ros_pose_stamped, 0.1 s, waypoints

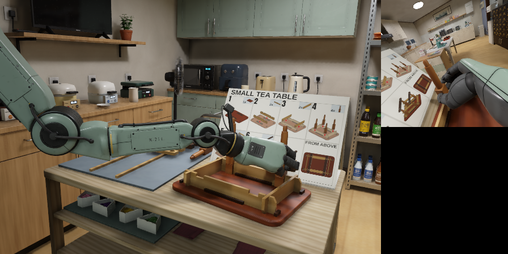R 562 -649 94, 81 -25 -54, -27 -96 4, 21, tips 19 37 148, 31 77 150, 8 77 149, -13 52 68. Base. Camera -320 -729 381, 90 37 -22, 38 -92 2
pose: {position: {x: 0.5622, y: -0.6486, z: 0.0937}, orientation: {x: 0.870, y: -0.109, z: 0.474, w: 0.083}}
gripper: {position: 0.0211}
thumb: {thumb_x: 0.0194, thumb_y: 0.0366, thumb_z: 0.1481}
index: {index_x: 0.0306, index_y: 0.0771, index_z: 0.1503}
middle: {middle_x: 0.0079, middle_y: 0.0766, middle_z: 0.1493}
ring: {ring_x: -0.0135, ring_y: 0.0522, ring_z: 0.0676}
base: {forward: 0.0000, left: 0.0000, turn_left: 0.000}

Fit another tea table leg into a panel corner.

pose: {position: {x: 0.5622, y: -0.6487, z: 0.0895}, orientation: {x: 0.872, y: -0.113, z: 0.470, w: 0.078}}
gripper: {position: 0.0076}
thumb: {thumb_x: 0.0218, thumb_y: 0.0504, thumb_z: 0.1442}
index: {index_x: 0.0301, index_y: 0.0684, index_z: 0.1477}
middle: {middle_x: 0.0077, middle_y: 0.0713, middle_z: 0.1472}
base: {forward: -0.0003, left: 0.0000, turn_left: 0.000}
